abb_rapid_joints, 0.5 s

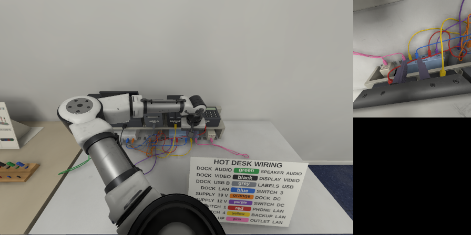R joints -51 107 94 124 -94 -75 -73, 662 -79 162, 14 0 -99, 0 100 0, 27. Torso joints 674. Base. Head 0 43. Camera 253 0 671, 73 0 -68, 0 -100 0
MoveAbsJ [-50.6,106.8,94.2,124.1,-94.1,-74.9,-73.2], vmax, fine, tool0;
g_MoveTo 27.0;
Set_torso [673.7];
Set_base [0.0,0.0,0.0];
Set_head [-0.1,43.0];

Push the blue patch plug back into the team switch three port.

MoveAbsJ [-61.9,106.0,90.2,121.6,-99.5,-79.7,-38.6], vmax, fine, tool0;
g_MoveTo 15.8;
Set_base [0.2,0.0,0.0];
